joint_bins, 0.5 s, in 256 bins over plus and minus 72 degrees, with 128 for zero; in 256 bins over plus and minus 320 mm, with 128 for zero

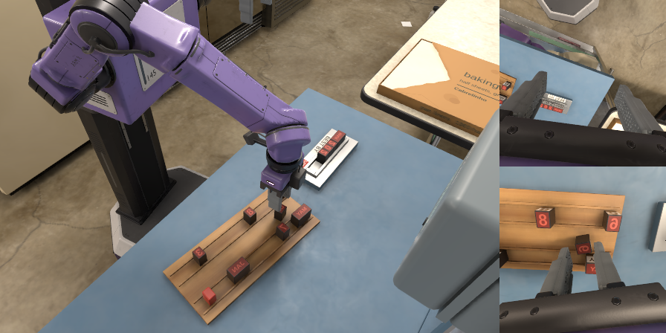R joints 140 4 17 96 -4 -56 43, 527 -160 78, 0 0 -100, 9 100 0, 32. L joints 154 55 71 127 0 -121 111, 298 169 310, 0 0 -100, 0 100 0, 94. Torso joints 652. Camera 698 -629 773, -30 57 -76, 88 47 0

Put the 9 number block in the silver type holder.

121 126 127 128 125 136 126 86 128 128 128 128 128 128 128 255 128
